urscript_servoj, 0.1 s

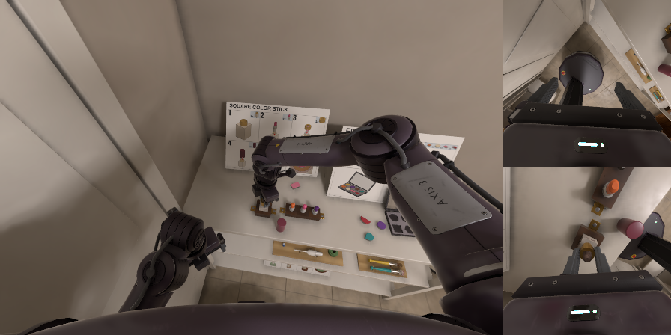R joints 80 4 -127 61 -52 8 -138, 520 -53 913, 0 0 -100, -93 -36 0, 27. L joints -25 13 -23 132 6 -104 53, 284 132 1014, 0 -1 -100, 53 -85 0, 110. Torso joints 930. Base. Camera 130 0 1634, 61 -1 -80, -1 -100 0
servoj([1.3989, 0.0637, -2.2157, 1.0561, -0.9090, 0.1434, -2.4097]) # right
rq_move(192) # right
servoj([-0.4388, 0.2278, -0.4072, 2.3039, 0.0975, -1.8114, 0.9259]) # left
rq_move(0) # left
set_torso([0.930])
set_base([0.000, 0.000, 0.0000])

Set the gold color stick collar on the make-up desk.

servoj([1.4114, 0.0728, -2.2104, 1.0756, -0.9153, 0.1408, -2.4044]) # right
rq_move(254) # right
set_base([0.000, 0.000, -0.0003])
